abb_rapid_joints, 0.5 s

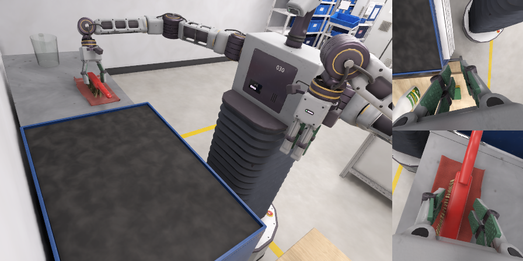R joints 95 67 -100 59 -62 87 -100, 608 -567 960, 4 41 -91, 100 -1 4, 64. L joints 108 78 -76 124 111 -112 -28, 396 326 1166, 1 0 -100, -98 -19 -1, 23. Torso joints 318. Camera 912 521 1512, -55 -60 -58, -80 58 16
T_ROB_R: MoveAbsJ [94.5,67.5,-99.8,59.3,-61.5,87.1,-100.0], vmax, fine, tool0;
T_ROB_R: g_MoveTo 63.7;
T_ROB_L: MoveAbsJ [107.5,77.6,-76.1,124.1,111.3,-112.4,-27.8], vmax, fine, tool0;
T_ROB_L: g_MoveTo 23.5;
Set_torso [318.2];

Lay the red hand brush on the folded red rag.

T_ROB_R: MoveAbsJ [103.4,68.4,-100.2,57.2,-63.0,96.1,-99.3], vmax, fine, tool0;
T_ROB_L: MoveAbsJ [107.6,77.5,-76.0,124.1,111.4,-112.5,-27.8], vmax, fine, tool0;
T_ROB_L: g_MoveTo 24.0;
Set_torso [317.4];
